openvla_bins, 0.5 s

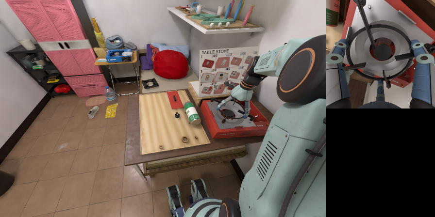R 402 -6 638, 0 67 75, 100 -6 6, 142, tips 0 -83 145, 68 39 147, -71 41 146. Base. Camera 610, 0 -67 -74

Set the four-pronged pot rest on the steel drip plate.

133 134 135 128 128 128 236 128 128 128 128 129 128 128 128 128 128 128 128
